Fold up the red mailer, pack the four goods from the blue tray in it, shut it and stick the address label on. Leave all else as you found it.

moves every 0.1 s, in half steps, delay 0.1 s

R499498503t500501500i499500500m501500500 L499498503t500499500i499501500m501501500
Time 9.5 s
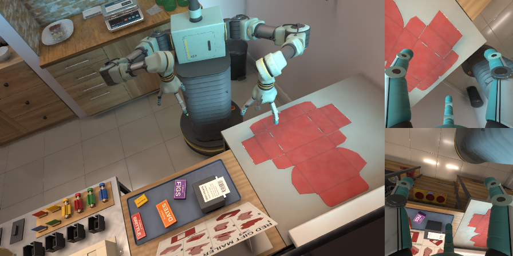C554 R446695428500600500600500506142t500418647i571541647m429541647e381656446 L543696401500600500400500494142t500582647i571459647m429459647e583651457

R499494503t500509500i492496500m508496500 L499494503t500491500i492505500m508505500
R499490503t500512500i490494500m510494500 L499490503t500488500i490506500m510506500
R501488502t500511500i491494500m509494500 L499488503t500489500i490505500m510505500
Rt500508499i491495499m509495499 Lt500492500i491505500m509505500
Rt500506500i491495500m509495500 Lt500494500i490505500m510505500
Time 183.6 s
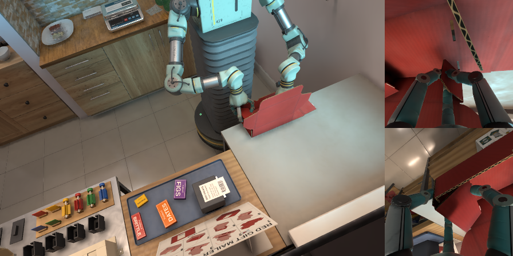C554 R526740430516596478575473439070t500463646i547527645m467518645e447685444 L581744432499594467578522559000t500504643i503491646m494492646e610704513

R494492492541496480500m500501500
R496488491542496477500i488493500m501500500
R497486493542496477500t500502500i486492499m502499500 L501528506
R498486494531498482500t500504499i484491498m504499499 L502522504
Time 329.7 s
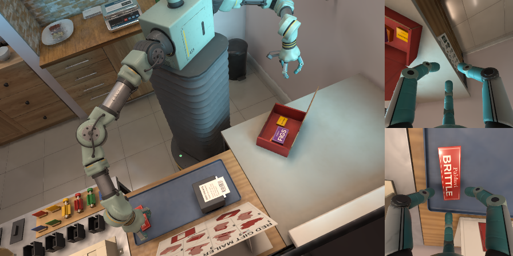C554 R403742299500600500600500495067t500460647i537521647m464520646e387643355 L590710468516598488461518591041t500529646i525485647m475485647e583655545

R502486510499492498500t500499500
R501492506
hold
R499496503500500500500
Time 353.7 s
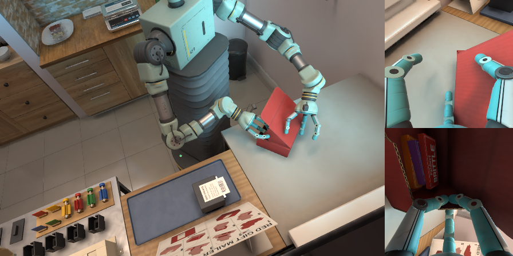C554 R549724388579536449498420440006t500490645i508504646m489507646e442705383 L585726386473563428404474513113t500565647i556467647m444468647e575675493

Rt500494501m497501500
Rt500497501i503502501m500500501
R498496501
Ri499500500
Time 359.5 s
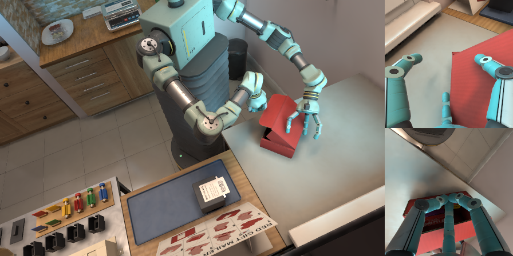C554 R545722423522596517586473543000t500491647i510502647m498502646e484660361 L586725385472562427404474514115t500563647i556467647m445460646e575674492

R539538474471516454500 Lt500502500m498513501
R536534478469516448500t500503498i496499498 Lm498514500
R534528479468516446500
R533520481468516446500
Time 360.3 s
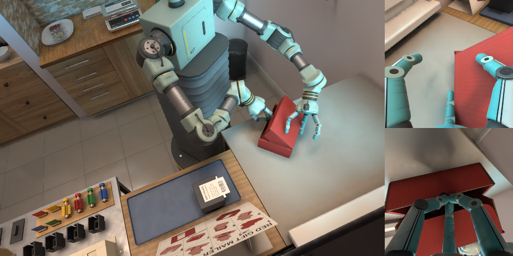C554 R556730415562577485574449543000t500491646i509502646m496503645e478679369 L586725385472563428404474513113t500566646i556467647m443473646e575674492

R502452490
R502454495498502494500m501500499 Lt500498500m498503500
R502460495t500502498 Lm500500501
Rm500501500 Lm501498500
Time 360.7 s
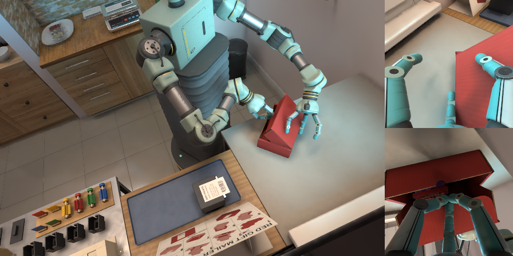C554 R557724414566572481572446544000t500491646i509502646m497503645e477679368 L586724385472562427405472513113t500565647i556467647m441474646e575674492

Ri496499498 Lm502498500
Lt500502500m500500499
Lm501496500
Rt500502499i496499498 Lt500503500
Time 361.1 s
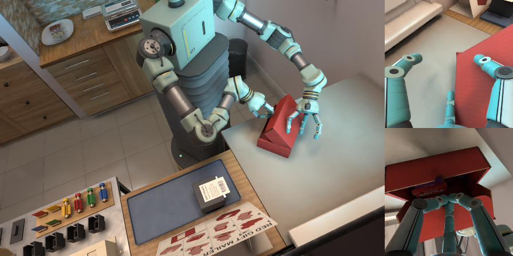C554 R557722414567572481572445544000t500491645i510502646m498503644e477678368 L586724385472562427405471512111t500562647i556467647m443472647e575674492

Lt500504500m501495500
L490512507500504489500m501498500
L488512507497504484500t500505500
Ri496499498m498502500 L486512508494504481500
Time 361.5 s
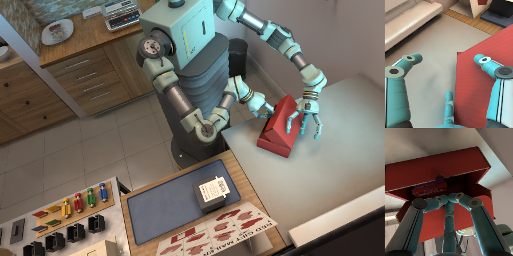C554 R557722414567572481572445544000t500490645i510502646m498503644e477678368 L586724385472562426405471512112t500563647i556467647m444468647e575674493

L485514511493504479500
L483516512492504477500t500506499
L483518512494504476500t500507499
R500496496i496499498m497502502 L483518512494504476500t500508499
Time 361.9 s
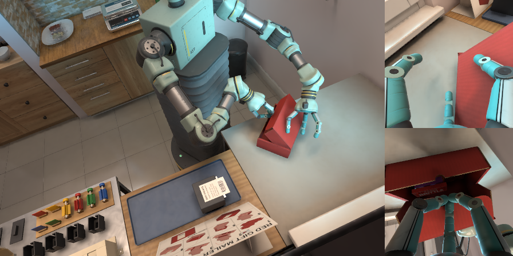C554 R557722414567572481572445544000t500490645i510501646m498503643e477678368 L586723385476560423403478512112t500562647i556467647m444468647e576675496

R501500497t500502499 L481520512496504476500t500509499
R501502497 L481522511496506476500
R501504497t500502499i496500498 L481522511497506477500t500510499
R500504496 L481524511497506477500t500511499
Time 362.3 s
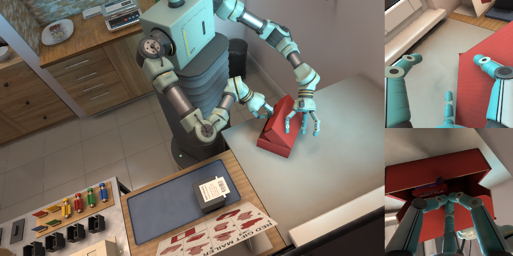C554 R557723414566572481572446544000t500490645i511501646m499502642e477679368 L585722386481558420402485512111t500562647i556467647m444468647e576677499

R500504496 L481522511495504478500t500511499
R497508497 L486514508493504479500
R496512500t500512493i484493490m508494493 L490508507493504479500
R496514500t500522486i472486478m519487482 L490510507494502481500
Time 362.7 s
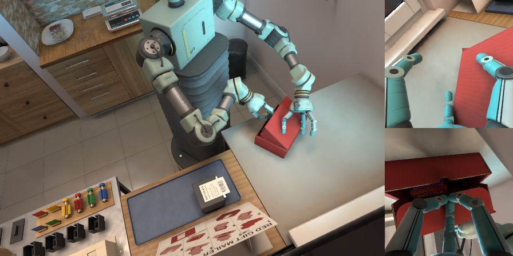C554 R557724414567572480571445544000t500490645i511502646m499503643e477680369 L584724386485556419401494514115t500567647i556467647m444467647e575679502

R497514499t500527483i467484472m524484476 L490512507495502483500t500505499
R497512499i467486473m524484478 L490512507495502483500
R497512499t500525484i467488474 L490510507495502485500t500504499
Ri466488474m521481480 L492510506496502486500t500503499
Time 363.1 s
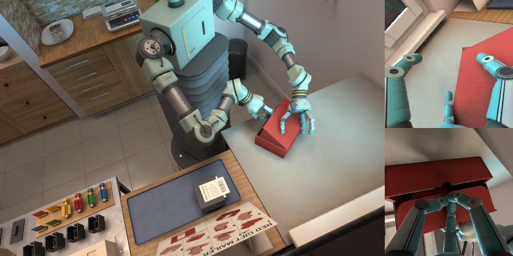C554 R556726414567571480571445544000t500495644i510497644m504505640e476681369 L583724387488554417401501514115t500568646i556467647m444467647e574680504

Rt500524484m520481479
R499502498 Lt500502500
Rt500525484i465489473m520480478 Lm499501500
Lt500501500
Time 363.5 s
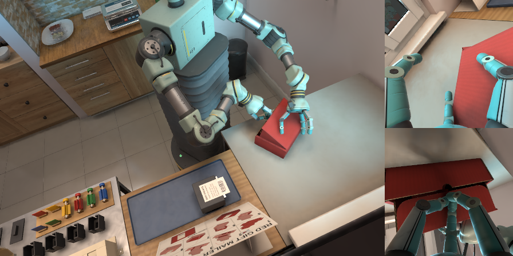C554 R556728414567572480571445543000t500496644i510496645m506505641e475682369 L582724387490553415401505514115t500567646i556467647m444467647e574681505

Rt500519486m513480483
Rt500515489i472500481m509479486 Lt500499500
R500500500t500511492i476502486m506481490 L495508504499500492500
R500502500t500489506i499516505m480495510 L493508505497500488500
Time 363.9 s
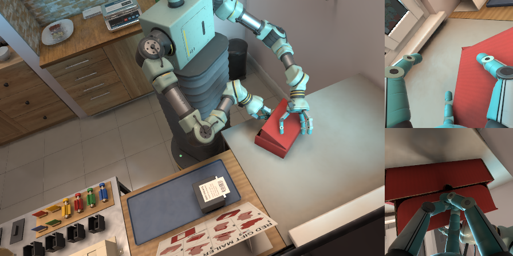C554 R556728414567572480571445544011t500507640i505486641m517507636e475682369 L582724387490553415401505515115t500567646i556467647m444467647e574681505

R500506500t500489506i498516505 L493508505495500485500m498501500
R500508500i497515504 L493508505495500485500t500499501
R499508498 L492508506493500483500
R498508496t500493503i494513501m482497508 L493508505493500483500m499502500
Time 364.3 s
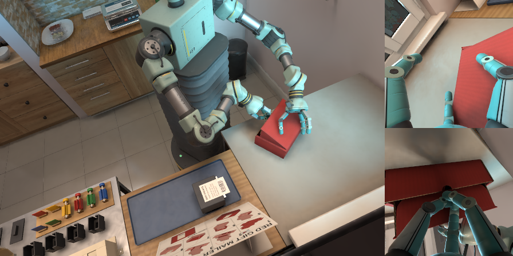C554 R556729415567572481571445544006t500502643i510489645m513506638e475682370 L582724388493551414402510515115t500567646i556467647m444467647e573683506

R500506496i494512501 Lt500499500
Rt500494503m483498508
R500500496i494512501m483498508 L497508503
Ri494511501
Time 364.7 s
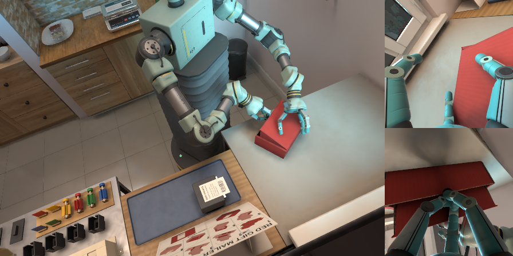C554 R556730415567572481571445544004t500501644i511489646m512505639e475683370 L581724388495548412402516514114t500565647i556467647m443467647e572684508

Lm500502499
Rm483498507
Ri494510501
hold
R493490499i494511501m484497508 L499508503502500495500
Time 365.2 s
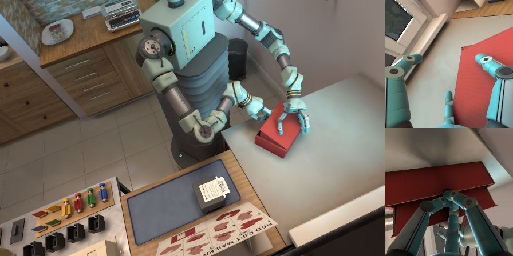C554 R556730415567572481571445544003t500501644i511490646m511506639e475683370 L581724388495548412402516514113t500565647i556467647m444468646e571685508

R485482500i493511501 L497508503499500494500m498501500
R479474502
R473470503t500497501i494508500m487499507e496492491 L497508503499498492500m498500501
R473472499t500495501i496510500m486500507 L495510504497498488500
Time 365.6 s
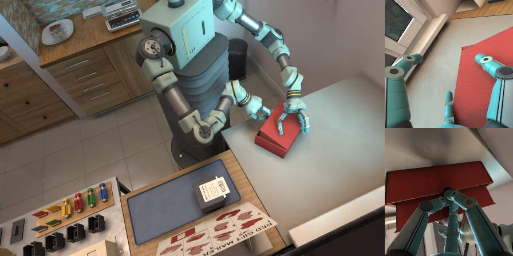C554 R555728415567572481571445544002t500499645i512491647m510506640e474683370 L581724388495547412402517514113t500565647i556467647m444468646e571685508

R472474490t500486502i502514500m479504507 L493508505495498485500
R469474483t500480502i509517500m473507506 L492508506492500482500m499501500
R465472476i509514499m477507503 L492508506491500480500
R462468468t500489500i507509500m486503501 L492508506489500481500
